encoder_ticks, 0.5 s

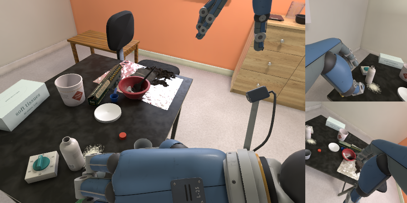R joints 143 -2 38 108 92 36 -79, 654 19 362, 0 0 -100, 100 0 0, 154, tips 26 -17 196, 37 167 199, 7 168 200, -22 168 194. L joints 120 9 -17 113 -7 59 60, 760 480 215, 64 -29 -71, -60 -77 -23, 69, tips 27 -28 198, 37 -122 200, 7 -123 200, -22 -125 194. Torso joints 303. Camera 626 638 551, 32 -70 -64, -89 -46 5
3677,2030,2479,3281,3091,2456,1153,154,26,-17,196,37,167,199,7,168,200,-22,168,194,3414,2151,1852,3338,1969,2717,2730,69,27,-28,198,37,-122,200,7,-123,200,-22,-125,194,303

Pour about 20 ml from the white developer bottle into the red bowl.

3676,2030,2479,3280,3092,2456,1152,154,26,-17,196,37,167,199,7,168,200,-22,168,194,3253,2161,1988,3133,2212,2742,2778,72,26,-26,198,37,-124,199,7,-124,200,-22,-125,194,304
